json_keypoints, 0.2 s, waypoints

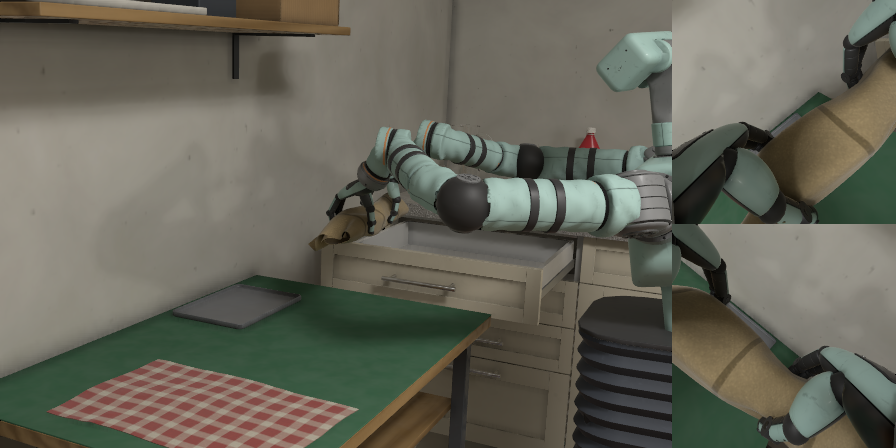R 639 71 1019, 0 18 -98, 100 0 0, 35, tips 12 15 104, 18 60 105, 4 64 104. L 640 195 1020, 0 -18 -98, -100 0 0, 56, tips 12 -3 105, 18 -71 105, 4 -72 105. Base. Camera -88 1716 1369, 44 -87 -20, -89 -46 3
{"right": {"points": [638.9, 49.9, 1137.5, 611.7, 71.3, 1019.4, 666.8, 71.1, 1019.5], "thumb": [12.4, 14.7, 104.0], "index": [17.7, 60.2, 104.8], "middle": [3.8, 64.3, 104.1]}, "left": {"points": [639.8, 216.7, 1137.7, 602.0, 195.3, 1019.6, 678.0, 195.3, 1019.7], "thumb": [12.3, -2.7, 104.5], "index": [17.8, -71.1, 104.8], "middle": [3.6, -71.7, 105.2]}, "base": [0.0, 0.0, 0.000]}

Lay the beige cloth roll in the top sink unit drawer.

{"right": {"points": [639.2, 49.5, 1137.9, 619.4, 70.8, 1019.8, 659.4, 70.8, 1019.8], "thumb": [14.2, 30.7, 101.2], "index": [17.2, 47.2, 102.1], "middle": [3.7, 64.2, 104.2]}, "left": {"points": [640.0, 216.6, 1138.0, 609.6, 195.1, 1019.8, 671.0, 195.2, 1020.0], "thumb": [14.0, -21.7, 103.6], "index": [17.0, -56.6, 103.7], "middle": [3.5, -71.8, 105.0]}, "base": [1.1, -6.2, 0.000]}
